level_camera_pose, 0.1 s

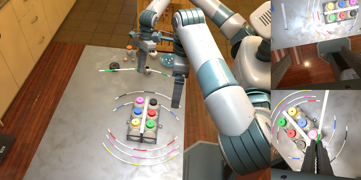R 24 875 934, -13 95 -30, -50 20 84, 4. L 140 629 577, 0 100 0, 20 0 98, 128. Camera 1167, 0 74 67, 100 0 0
R506719484487595470450520584004 L535657394500600500520500598128

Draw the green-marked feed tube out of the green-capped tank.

R507726497496598483463515592000
